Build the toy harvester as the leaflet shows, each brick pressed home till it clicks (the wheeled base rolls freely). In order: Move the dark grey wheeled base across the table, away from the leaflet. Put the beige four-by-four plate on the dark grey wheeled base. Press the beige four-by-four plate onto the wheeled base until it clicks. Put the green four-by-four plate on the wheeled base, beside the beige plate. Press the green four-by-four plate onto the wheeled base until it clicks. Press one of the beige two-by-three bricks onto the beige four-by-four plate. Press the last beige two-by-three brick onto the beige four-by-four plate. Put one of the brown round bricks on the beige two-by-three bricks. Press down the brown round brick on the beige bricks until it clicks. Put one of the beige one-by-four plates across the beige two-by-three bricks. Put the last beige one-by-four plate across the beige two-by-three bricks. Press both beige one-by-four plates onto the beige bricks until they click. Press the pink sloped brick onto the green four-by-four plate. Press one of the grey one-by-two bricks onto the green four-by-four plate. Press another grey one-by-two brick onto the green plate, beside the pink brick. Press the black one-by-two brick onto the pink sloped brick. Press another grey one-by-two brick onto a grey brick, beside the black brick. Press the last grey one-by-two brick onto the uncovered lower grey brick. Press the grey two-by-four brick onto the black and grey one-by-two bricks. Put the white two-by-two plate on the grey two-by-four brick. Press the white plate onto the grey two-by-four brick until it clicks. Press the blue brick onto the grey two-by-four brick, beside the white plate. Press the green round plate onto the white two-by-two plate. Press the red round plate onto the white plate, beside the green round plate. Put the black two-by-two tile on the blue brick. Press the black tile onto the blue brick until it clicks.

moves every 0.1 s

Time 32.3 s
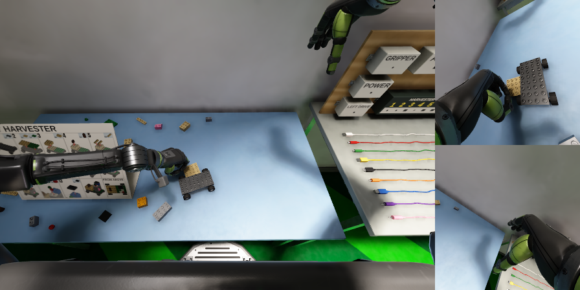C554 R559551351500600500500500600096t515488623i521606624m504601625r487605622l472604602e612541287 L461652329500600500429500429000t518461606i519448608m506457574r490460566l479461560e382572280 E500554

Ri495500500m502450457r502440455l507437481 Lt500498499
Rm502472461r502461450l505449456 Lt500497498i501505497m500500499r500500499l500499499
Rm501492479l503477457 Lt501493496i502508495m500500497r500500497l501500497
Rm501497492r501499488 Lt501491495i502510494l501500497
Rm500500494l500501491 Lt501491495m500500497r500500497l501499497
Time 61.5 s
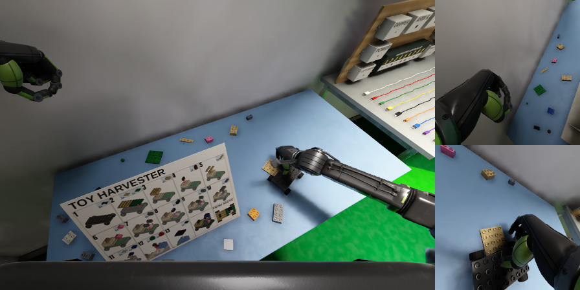C554 R563659339500600500493500600021t517522606i517572608m506544574r490540566l479539559e617588263 L408560326500600500483500402000t517461605i519449607m506456568r490459560l478459554e365546246 E500554

hold
hold
hold
R501503499
R502504499
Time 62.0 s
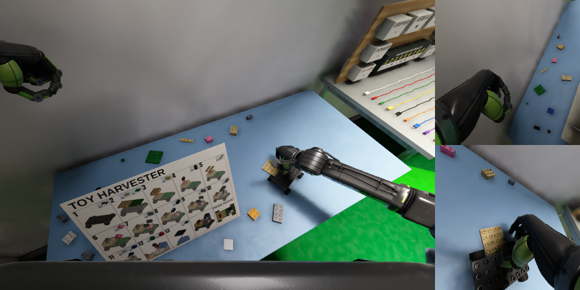C554 R563659340500600500493500600021t516522606i517572608m506544574r490540566l479539559e617588263 L408560326500600500483500402000t517461605i519449607m506456568r490459560l478459554e365546246 E500554

R502508499500501500500
R501512499t501499502
R501513498
R501511498
R501509498
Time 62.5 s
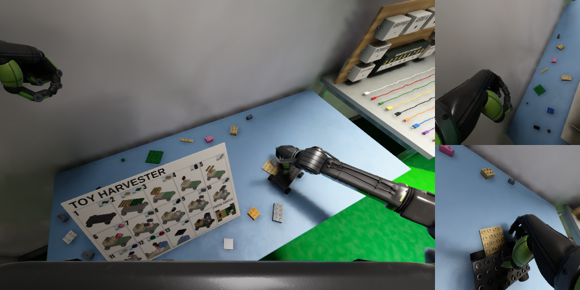C554 R563659340500600499494501600021t515522605i517572608m506544574r490540566l479539559e617589264 L408560326500600500483500402000t517461605i519449607m506456568r490459560l478459554e365546247 E500554

R501508498t503499504
R502506498
R502505498t503499503
R502504498
R502503498
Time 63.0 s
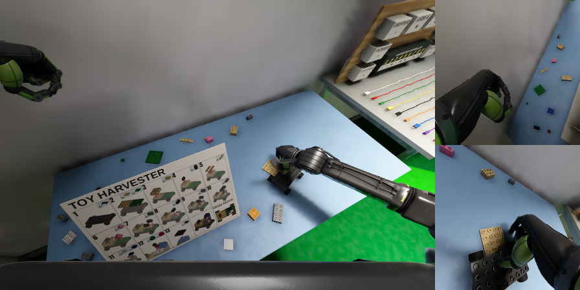C554 R563658340500600499494501600022t518521607i517572608m506544574r490540566l479539559e617588263 L408560326500600500483500402000t517461605i519449607m506456568r490459560l478459554e365546246 E500554

hold
hold
Rt500500501
hold
Rt499500501
